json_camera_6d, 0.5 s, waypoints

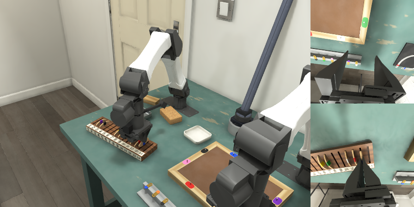R -39 130 957, 0 86 51, 80 31 -52, 3. L 223 261 620, 0 84 54, 58 44 -68, 75. Camera 649, 0 -86 -51
{"right": {"position": [-0.039, 0.130, 0.957], "rotation": [0.605, -0.411, 0.682, 0.796, 0.308, -0.521], "gripper": 0.003}, "left": {"position": [0.223, 0.261, 0.620], "rotation": [0.812, -0.313, 0.493, 0.584, 0.439, -0.683], "gripper": 0.075}}

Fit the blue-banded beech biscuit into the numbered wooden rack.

{"right": {"position": [-0.039, 0.133, 0.961], "rotation": [0.593, -0.416, 0.689, 0.805, 0.303, -0.510], "gripper": 0.001}, "left": {"position": [0.223, 0.261, 0.620], "rotation": [0.812, -0.313, 0.493, 0.584, 0.439, -0.683], "gripper": 0.075}}
